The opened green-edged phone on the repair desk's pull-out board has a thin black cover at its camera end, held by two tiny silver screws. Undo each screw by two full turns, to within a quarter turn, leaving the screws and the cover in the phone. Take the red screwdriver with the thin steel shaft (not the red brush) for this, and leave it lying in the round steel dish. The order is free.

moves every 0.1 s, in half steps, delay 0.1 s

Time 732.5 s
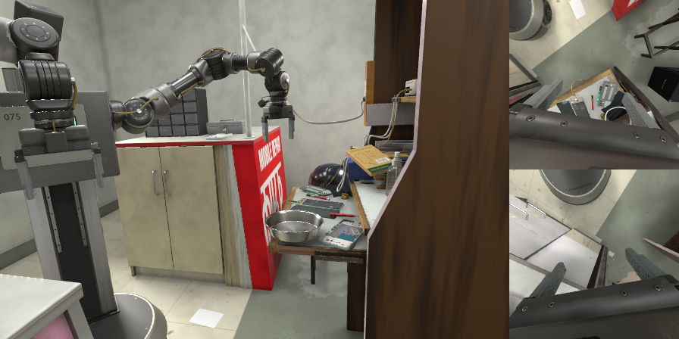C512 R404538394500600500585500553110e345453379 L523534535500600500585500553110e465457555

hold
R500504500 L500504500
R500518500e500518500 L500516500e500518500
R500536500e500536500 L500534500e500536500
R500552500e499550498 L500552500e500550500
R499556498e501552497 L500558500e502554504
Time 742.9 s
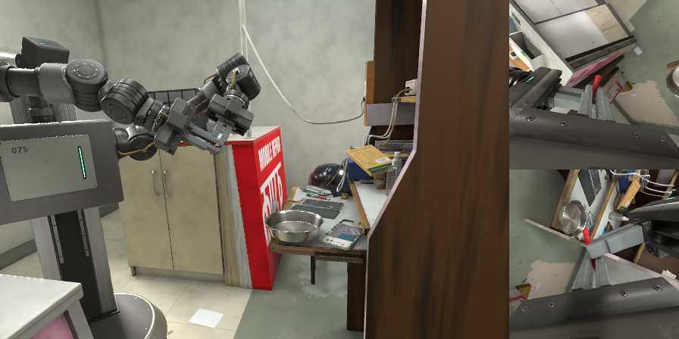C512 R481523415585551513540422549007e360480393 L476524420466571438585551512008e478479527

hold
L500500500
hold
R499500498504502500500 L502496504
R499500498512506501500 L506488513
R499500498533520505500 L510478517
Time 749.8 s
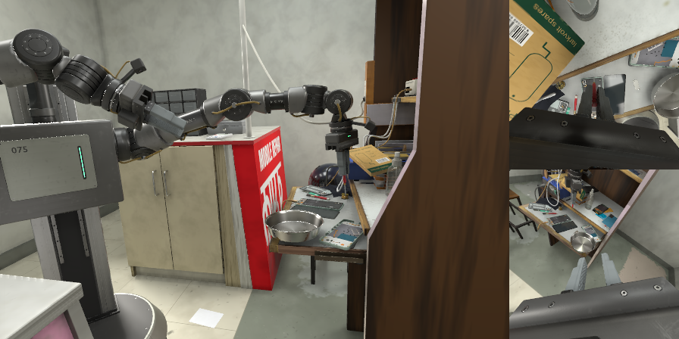C512 R462511412585551513541451423028e349486375 L567555471507600499420505440008e488498489

L487506499506614504500
L486508498506616504500e506520508
L486508498504616505500e502508505
L486506498504616505500e500498500
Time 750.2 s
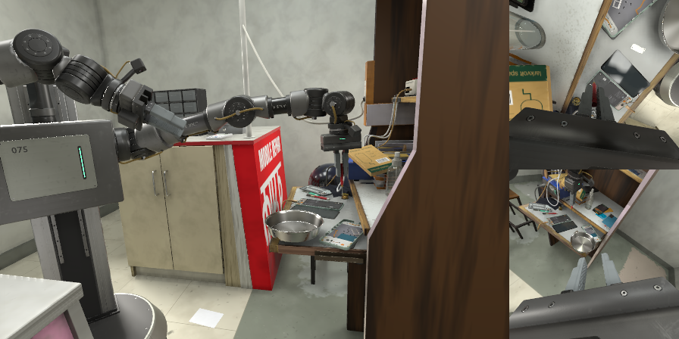C512 R462511412585552513541451423028e349486375 L565557471504600500401504512008e490504491

L486504498503614503500e501500502
L488504499503614503500e499502503
L490504498502616504500e501506502
L493504499502616504500e500502500
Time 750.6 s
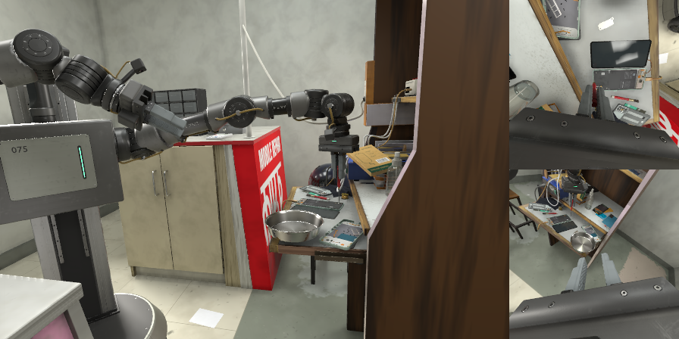C512 R462511412585552513541451423028e349486375 L563558471502600500436501577008e490503492

L495502498501616502500e500500500
L496502500500612500500
L497500499500594500500
L498500501500570500500
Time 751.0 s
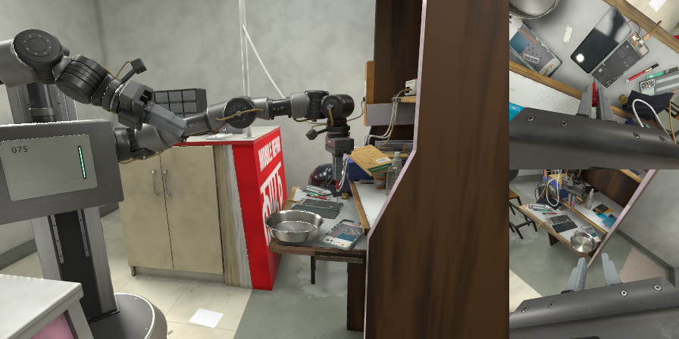C512 R462511412585551513541451423028e349486375 L562558470500600500515500599008e491506492

L498502501501540502500
L498502501500518500500
hold
hold
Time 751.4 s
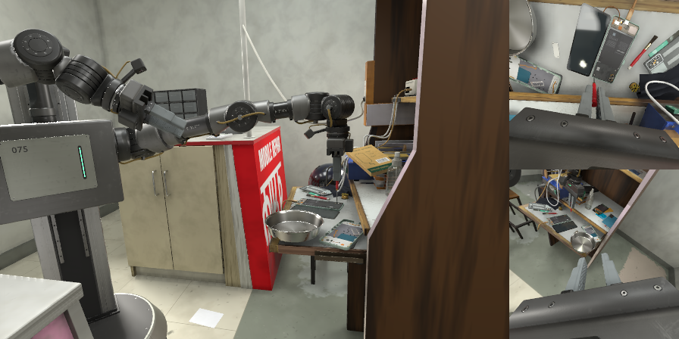C512 R462511412585552513541451423028e349486375 L562559470500600500539500592008e491507492

L500500500
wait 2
L500504500
L498510501
L498514501
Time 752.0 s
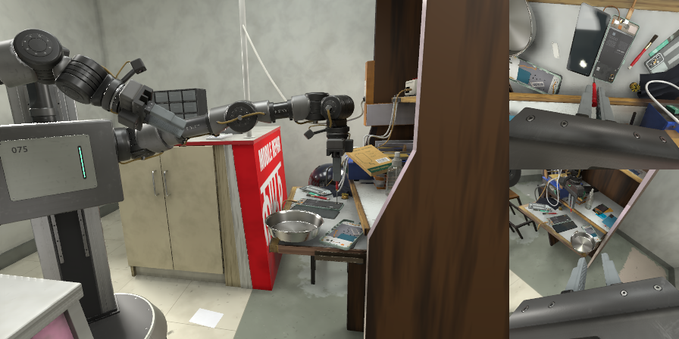C512 R462511412585552513541451423028e349486375 L562559470500600500539500592008e491507493

L500512500
L500508500
L500506500
L498510501
